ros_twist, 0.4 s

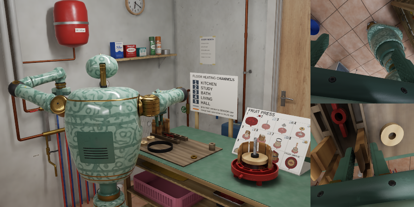R 561 -233 111, 1 -1 -100, -75 66 -1, 28. L 361 376 295, 0 0 -100, 0 -100 0, 110. Base. Camera -1484 -454 714, 97 12 -21, 11 -99 -3

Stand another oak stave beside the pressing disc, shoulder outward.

right_twist: {linear: {x: 0.001, y: 0.000, z: 0.001}, angular: {x: 0.00, y: 0.00, z: 0.00}}
right_gripper: {position: 0.000}
left_twist: {linear: {x: 0.000, y: 0.000, z: 0.000}, angular: {x: 0.00, y: 0.00, z: 0.00}}
left_gripper: {position: 0.110}
cmd_vel: {linear: {x: 0.000, y: 0.000}, angular: {z: 0.000}}
